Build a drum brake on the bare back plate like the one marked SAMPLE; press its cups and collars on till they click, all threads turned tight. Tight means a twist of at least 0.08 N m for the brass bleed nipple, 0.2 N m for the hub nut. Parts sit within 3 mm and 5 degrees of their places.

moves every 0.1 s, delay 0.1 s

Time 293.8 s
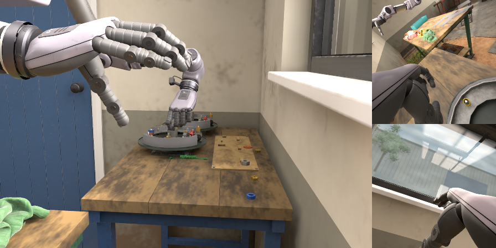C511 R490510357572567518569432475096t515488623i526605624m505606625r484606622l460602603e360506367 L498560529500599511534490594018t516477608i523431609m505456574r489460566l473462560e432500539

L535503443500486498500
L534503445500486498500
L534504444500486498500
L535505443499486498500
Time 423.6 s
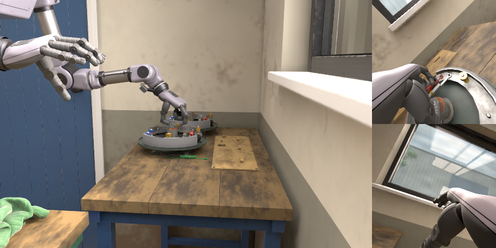C511 R448510424572567518569432475096t515488623i526605624m505606625r484606622l460602603e318506434 L491563569503600501406502535029t515484608i523425609m505456574r489460566l473463560e387516575

Lt499498501i500501500
Lt500497501i500501500
Lt500496501i500501500
Lt500496501i500501500
Lt500496501
Lt500496501i500501500
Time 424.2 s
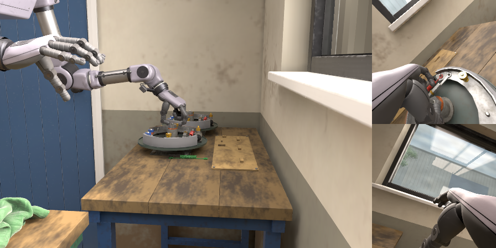C511 R448510424572567518569432475096t515488623i526605624m505606625r484606622l460602603e318506434 L490563569503600501406502535023t515480608i523427610m505456574r489460566l473463560e387516575

hold
L499502503500500501500t500499500
L497501509499500503500t501496499i500505498m500500499r500500499l500500499
L495501513499501504500t500491498i499511496m500500497r500500497l500500498
L494503513t501487496i499514494l500500497
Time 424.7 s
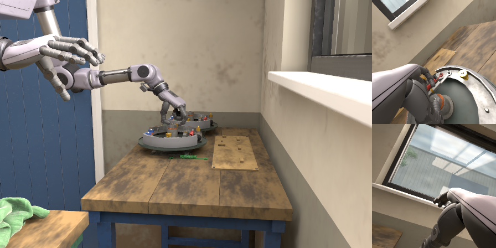C511 R448510424572567518569432475096t515488623i526605624m505606625r484606622l460602603e318506434 L489563572499600500406499535015t516474607i523433608m505456573r489460565l473463559e387515579

L496507508t499504501i500496502m500500502r500500501l500500501
L498511503500500501500m500500503
L499511501500500501500t499511504i501489505
Lt499510503i501490504
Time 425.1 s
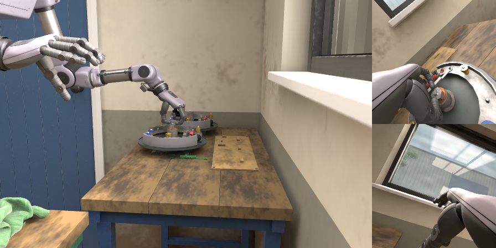C511 R448510424572567518569432475096t515488623i526605624m505606625r484606622l460602603e318506434 L489565574499600500407499536014t517473605i523432608m505456574r489460566l473463559e387515581

Lt498510505i501495502
Lt497510506i500500499
Lt497511506i500502500
L494512499t497511506
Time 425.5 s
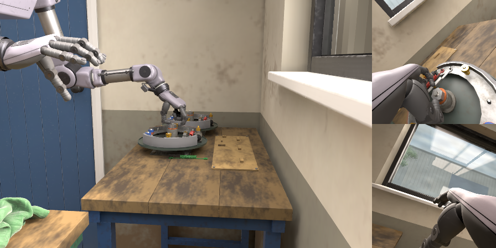C511 R448510424572567518569432475096t515488623i526605624m505606625r484606622l460602603e318506435 L490564574498600500407499535018t517475605i523428610m505456574r489460566l473463559e387515580

L492516497501500499500t496512506
L491517497t496512506
L491518497t496512506
Lt499503502
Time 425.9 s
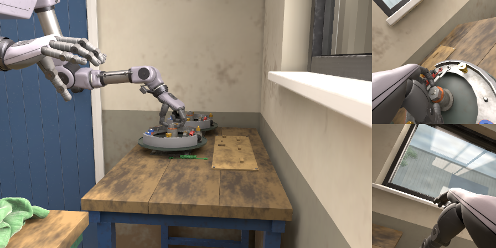C511 R448510424572567518569432475096t515488623i526605624m505606625r484606622l460602603e318506435 L488568573499600500406499535028t513486611i523429608m505456574r489460566l473463559e386516579

Lt502494498
Lt502493497
Lt501495498i500498503
Lt501497499
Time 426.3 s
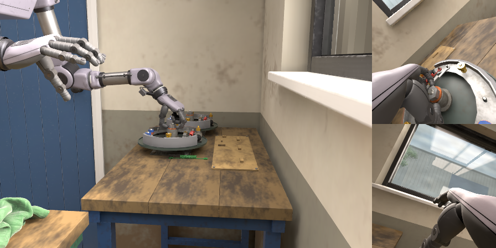C511 R448510424572567518569432475096t515488623i526605624m505606625r484606622l460602603e318506434 L488568573500600500406500535022t515480609i523430608m505456574r489460566l473463559e386516579

L497503499t500497500i500498502
L498501499t500496500
hold
L499501499t501498499i500502500
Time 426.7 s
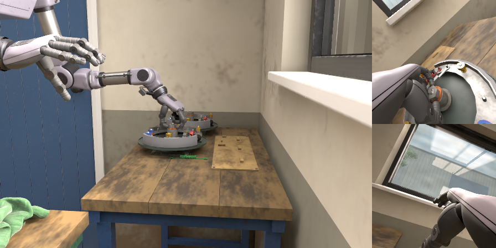C511 R448510424572567518569432475096t515488623i526605624m505606625r484606622l460602603e318506434 L488567573500600500406499535019t515477609i523430608m505456574r489460566l473463559e386516579

Lt501497498i500504499m500500498r500500498l500500499
Lm500500497l500500498
L499501498500503500500i500504500r500499498
L499500498500507500500
L500500499500511500500m500500499r500500499l500499499
L500501500500512501500r500500499
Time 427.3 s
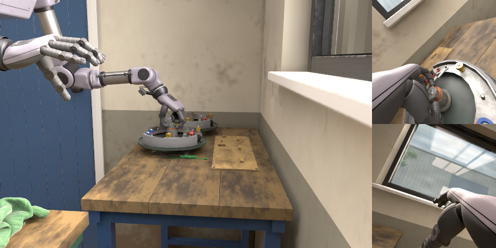C511 R448510424572567518569432475096t515488623i526605624m505606625r484606622l460602603e318506434 L488567573500600500410500543019t516477608i523430609m505456571r489459563l473462557e387515580

L499501500500510501500
Lt500497500
hold
L499502500i500503499
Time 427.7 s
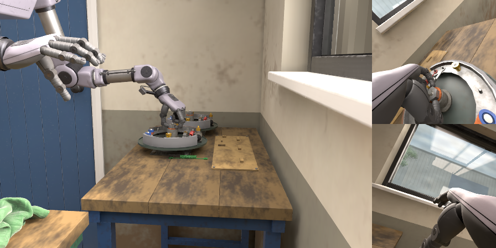C511 R448510424572567518569432475096t515488623i526605624m505606625r484606622l460602603e318506434 L488567573499600500414499551017t516476608i523431609m505456571r489459563l473462557e388514582

Lt500497499i500504499
hold
L499500500t501495498i500505499m500500499r500500499l500500499
hold
Lt501493498i500507498m500500498r500500499
Ll500500499
Lt501492498i499508498r500500499
L500501500500502500500i499509497m500500499
L500501500500507500500t501491497r500499499l500500499
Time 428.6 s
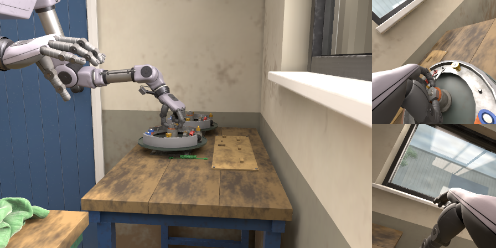C511 R448510424572567518569432475096t515488623i526605624m505606625r484606622l460602603e318506434 L488567573499600500414499551017t515475608i523431609m505456569r489459561l473462555e389514582

L500501500500511500500
L500501499500513500500t501489496i499510496m500500499r500500499
L499501499500513500500
L500501499500514500500t500488496i499512496m500500499r500500499l500499499
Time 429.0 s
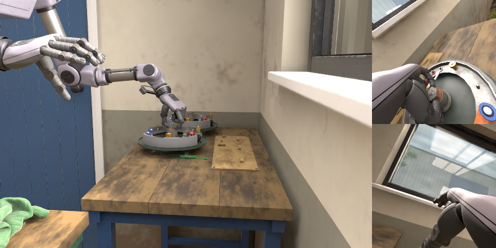C511 R448510424572567518569432475096t515488623i526605624m505606625r484606622l460602603e318506434 L488567572499600500423499563017t516476608i523431609m505456567r488459560l473462554e392513584

L500500500500514500500t501487496i499512495
L501500500500514500500t501486495i499513494m500500499r500499499
L501500500500512500500
L501500500500507500500t500485494i499514494m500499499r500500499l500500499
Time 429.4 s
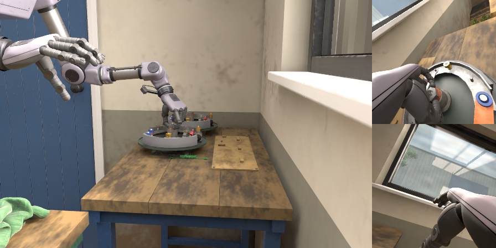C511 R448510424572567518569432475096t515488623i526605624m505606625r484606622l460602603e318506434 L488567572499600501436499577017t517475608i523432609m505456566r488458559l472461553e396511586

hold
L500501500500501500500t501483494i499515494m500500499r500500499
hold
Lt501482493i499516492m500500499r500499499
L500501500500502500500
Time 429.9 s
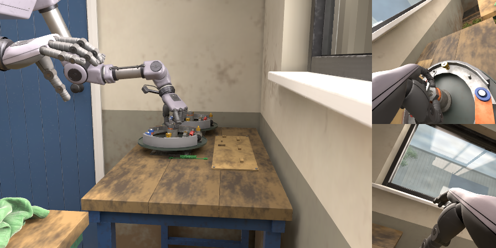C511 R448510424572567518569432475096t515488623i526605624m505606625r484606622l460602603e318506434 L488567572499600501439499580017t517475609i523432609m505456565r488458558l472461553e396511586

L501501500500507500500t501481492i499517491m500499499l500499499
L501501500500512500500
L500501499500515500500t501480491i499518491m500500498r500500499
L500501499500516500500
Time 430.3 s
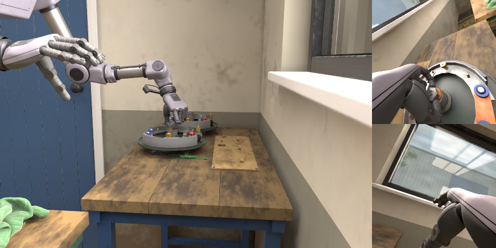C511 R448510424572567518569432475096t515488623i526605624m505606625r484606622l460602603e318506434 L488567572500600501448499586017t518476609i523432609m505455564r488457557l472460552e400510586

L500501499500516500500
L500501499500514500500
L500501499500508500500
hold
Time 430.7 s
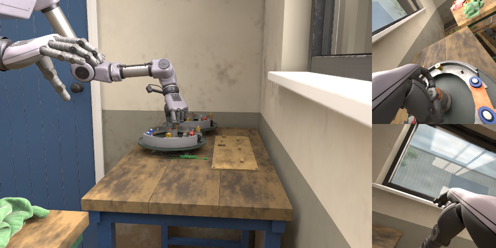C511 R448510424572567518569432475096t515488623i526605624m505606625r484606622l460602603e318506435 L488567572500600501466499594017t518476608i523432609m505455563r488457556l472460552e404509585

hold
L503500499500506500500t499480492l500500499
L503500499500511500500
L503500499500514500500
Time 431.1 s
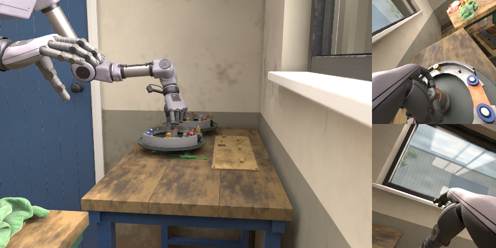C511 R447510424572567518569432475096t515488623i526605624m505606625r484606622l460602603e318506434 L487567572499600501471499596017t517475608i523432609m505455563r488457556l472460551e406508585

L504500499500514500500
L504500499500514500500
L504500499500514499500
L504500498499514499500
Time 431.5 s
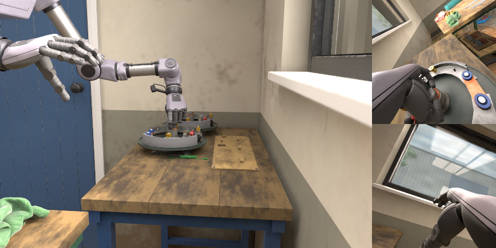C511 R447510424572567518569432475096t515488623i526605624m505606625r484606622l460602603e318506435 L487567572499600501489499599016t519475608i523432609m505455563r488457556l472460551e411507583

L505500498499513500500
L505500498500509500500
hold
hold
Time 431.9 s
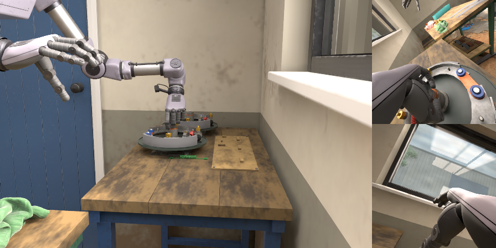C511 R447510425572567518569432475096t515488623i526605624m505606625r484606622l460602603e318506435 L487567572499600501504499600015t518474608i523433609m505455563r488457556l472460551e415506581

L507499497499506499500
L507500496499511499500
L507500496500514499500
L507499496500514499500t499482493
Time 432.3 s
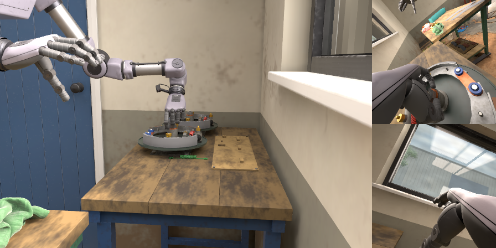C511 R447510425572567518569432475096t515488623i526605624m505606625r484606622l460602603e318506435 L486567573499600501511499599014t519473607i523433609m505455563r488457556l472460551e417505580

L507499495500514499500
L507499495499514499500
L506499495499514500500
L506499495500513500500
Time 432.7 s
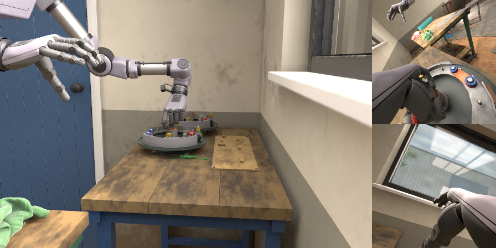C511 R447510425572567518569432475096t515488623i526605624m505606625r484606622l460602603e318506435 L487567573500600501532499595013t523473607i523434609m505455563r488457556l472460551e423502576

L507499494500509499500
hold
hold
hold
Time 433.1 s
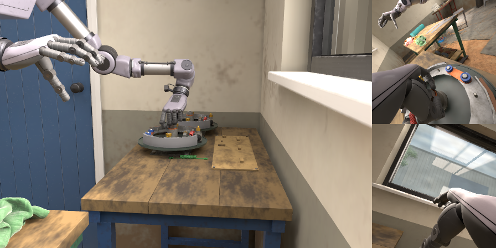C511 R447510425572567518569432475096t515488623i526605624m505606625r484606622l460602603e318506435 L486568573499600502541499591010t522470607i522436608m505455563r488457556l472460551e425501575

L508499493499506499500
L508499493499511499500
L508498492499514499500
L508498492499514499500
